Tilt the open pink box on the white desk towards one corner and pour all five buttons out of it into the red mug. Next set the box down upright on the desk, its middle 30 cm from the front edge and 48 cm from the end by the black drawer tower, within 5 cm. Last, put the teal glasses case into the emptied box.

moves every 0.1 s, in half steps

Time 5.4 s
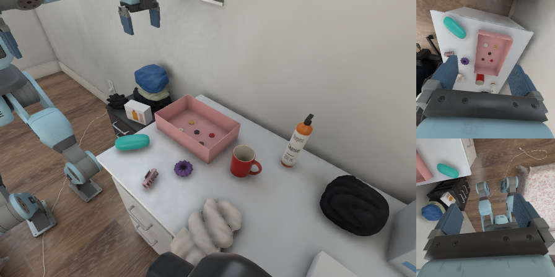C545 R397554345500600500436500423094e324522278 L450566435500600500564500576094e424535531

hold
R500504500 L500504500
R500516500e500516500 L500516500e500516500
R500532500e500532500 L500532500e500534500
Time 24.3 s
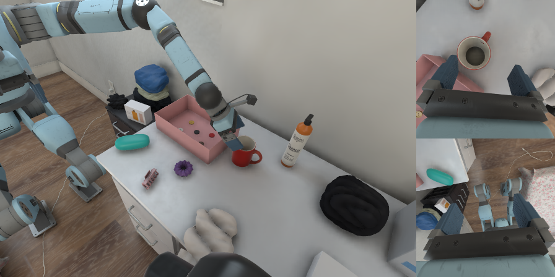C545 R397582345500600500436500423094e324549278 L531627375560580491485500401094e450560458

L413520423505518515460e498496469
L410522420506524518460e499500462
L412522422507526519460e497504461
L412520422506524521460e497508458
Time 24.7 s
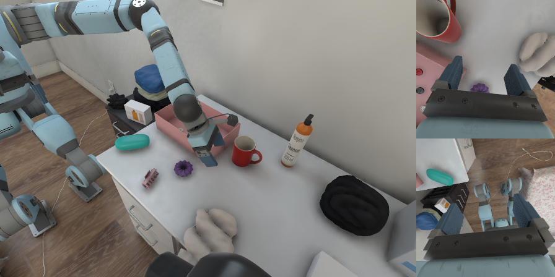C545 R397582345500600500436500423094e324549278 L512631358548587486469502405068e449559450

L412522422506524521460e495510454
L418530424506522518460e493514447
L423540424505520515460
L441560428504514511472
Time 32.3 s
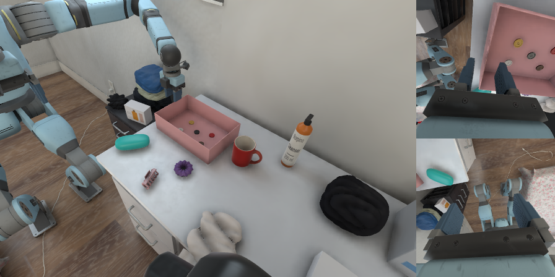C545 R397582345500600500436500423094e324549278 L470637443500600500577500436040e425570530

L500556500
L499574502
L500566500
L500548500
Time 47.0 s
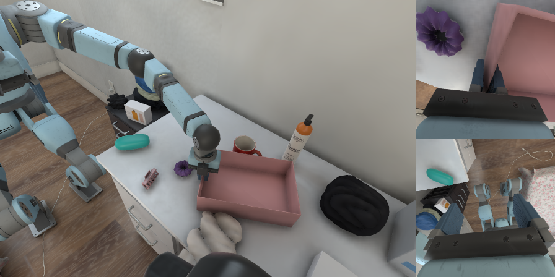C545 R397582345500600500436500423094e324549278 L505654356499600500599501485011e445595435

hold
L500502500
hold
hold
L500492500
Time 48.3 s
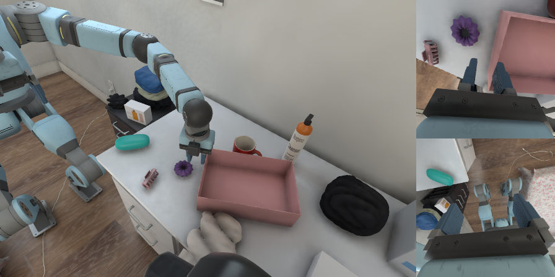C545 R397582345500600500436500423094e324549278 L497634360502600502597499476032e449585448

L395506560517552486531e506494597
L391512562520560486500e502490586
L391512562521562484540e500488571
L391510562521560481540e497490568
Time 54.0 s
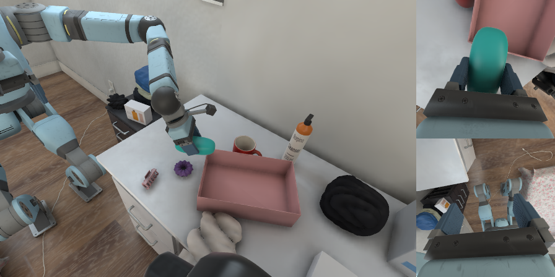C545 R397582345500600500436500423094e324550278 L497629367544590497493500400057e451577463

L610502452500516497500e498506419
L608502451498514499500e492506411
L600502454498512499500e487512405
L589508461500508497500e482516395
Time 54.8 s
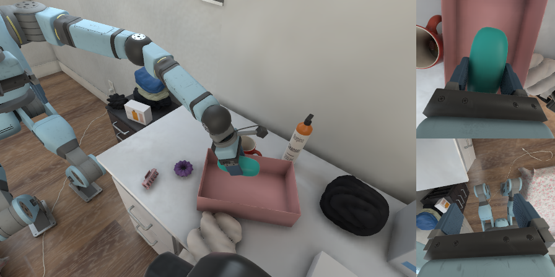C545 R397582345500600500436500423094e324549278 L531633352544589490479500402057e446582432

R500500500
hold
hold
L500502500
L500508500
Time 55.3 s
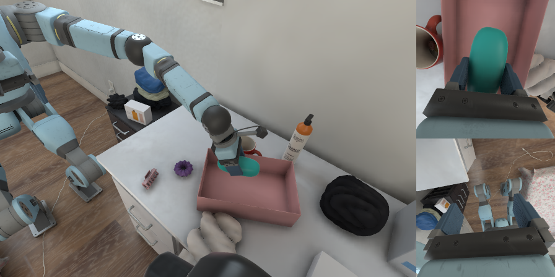C545 R398582345500600500436500423094e325549278 L531633352544589490479500402057e446582432

L500518500
L500540500
L500564500
L500574500
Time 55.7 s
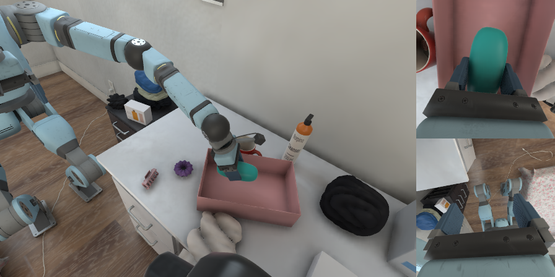C545 R397582345500600500436500423094e325549278 L531642352544589491479500402057e445586431

L498572499
L498556499
L500538500
L500524500
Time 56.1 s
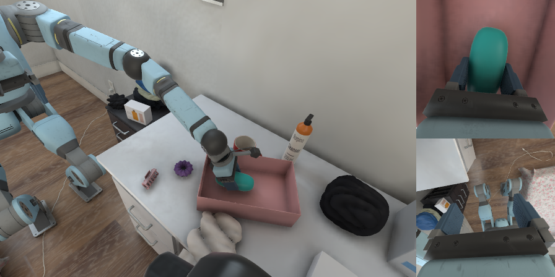C545 R398582345500600500436500423094e325549278 L531654352544589491479500402057e443593427

L500514500
L500508500500500500519
L500504500
hold
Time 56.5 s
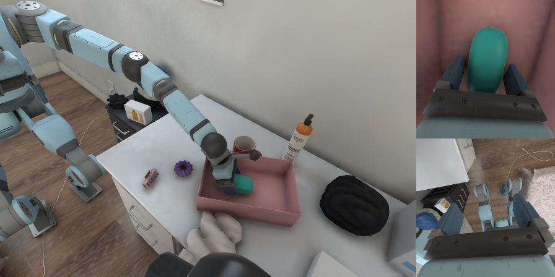C545 R397582345500600500436500423094e325549278 L531657352544589490479500402075e442594426

hold
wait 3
L500490500
L500476500
L500452500e511468515
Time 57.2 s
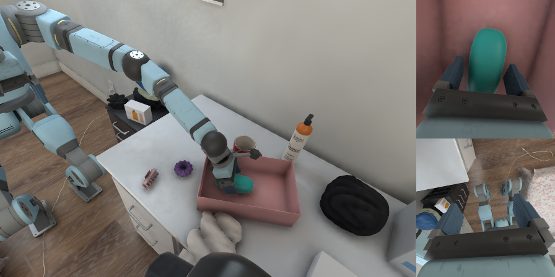C545 R398582345500600500436500423094e325550278 L531655352544589491479500402076e443593427

L500432500
L500418500
L496414502
L480410511
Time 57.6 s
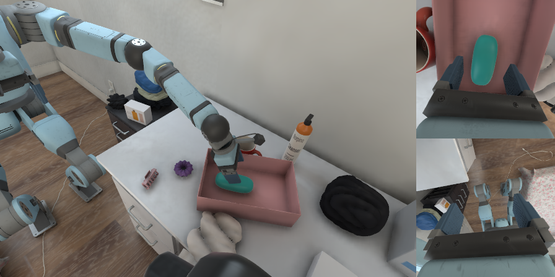C545 R397582345500600500436500423094e325549278 L531638352544589490479500402076e446584432

L461408524
Re498500499 L447416534e519450588
L440430536e515456584
L452452528e507472559
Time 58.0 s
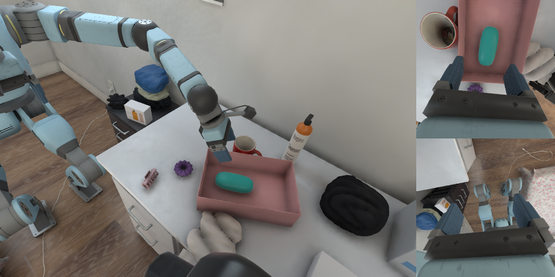C545 R397582345500600500436500423094e324549278 L522621357545589490479500402076e450574450

L470472516e503484534
L486490507
hold
L500500500
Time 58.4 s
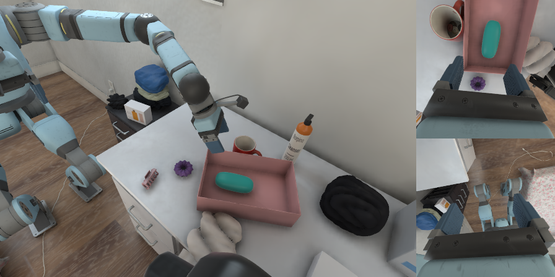C545 R398582345500600500436500423094e325550278 L516616361544589490479500402076e451572454

L500500500
hold
hold
hold
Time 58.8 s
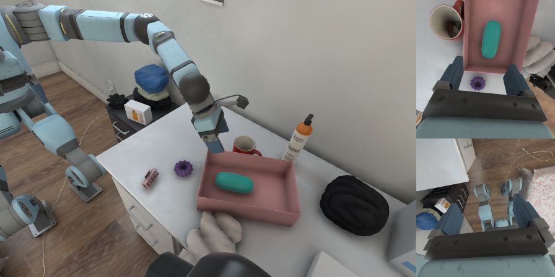C545 R397582345500600500436500423094e325550278 L516616361544589490479500402076e451572454

hold
hold
hold
hold
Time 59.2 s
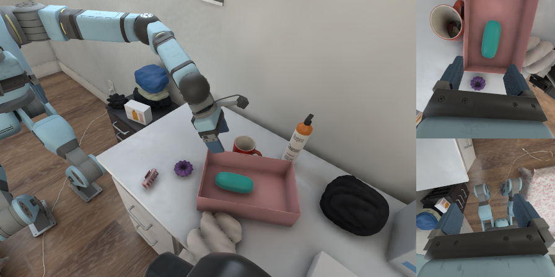C545 R397582345500600500436500423094e325550278 L516616361544589490479500402076e451572454

done
